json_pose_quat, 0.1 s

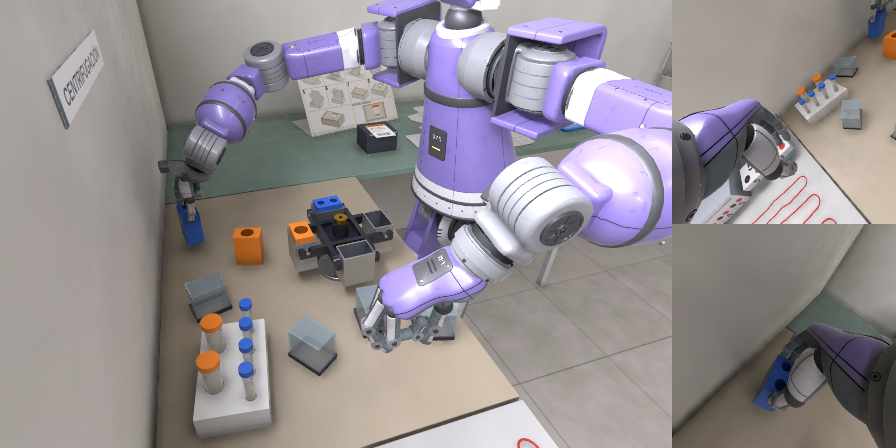R 551 -299 115, 17 -1 -98, -7 -100 0, 57, tips 15 10 125, 24 82 125, 6 82 125, -10 41 61. L 467 369 252, 0 0 -100, -86 50 0, 33, tips 15 -22 124, 24 -70 125, 6 -71 125, -10 -41 66. Base. Camera 733 610 657, -46 -68 -56, -83 56 0
{"right": {"position": [0.551, -0.299, 0.115], "rotation": [0.001, 0.996, -0.034, 0.087], "gripper": 0.057, "thumb": [0.015, 0.010, 0.125], "index": [0.024, 0.082, 0.125], "middle": [0.006, 0.082, 0.125], "ring": [-0.010, 0.041, 0.061]}, "left": {"position": [0.467, 0.369, 0.252], "rotation": [0.000, -0.499, 0.867, -0.001], "gripper": 0.033, "thumb": [0.015, -0.022, 0.124], "index": [0.024, -0.070, 0.125], "middle": [0.006, -0.071, 0.125], "ring": [-0.010, -0.041, 0.066]}, "base": [0.000, 0.000, 0.000]}

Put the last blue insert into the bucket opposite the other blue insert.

{"right": {"position": [0.528, -0.264, 0.150], "rotation": [-0.012, 0.996, 0.034, 0.086], "gripper": 0.042, "thumb": [0.016, 0.032, 0.122], "index": [0.023, 0.072, 0.124], "middle": [0.006, 0.071, 0.123], "ring": [-0.010, 0.040, 0.060]}, "left": {"position": [0.467, 0.370, 0.252], "thumb": [0.015, -0.023, 0.124], "index": [0.024, -0.071, 0.125]}}
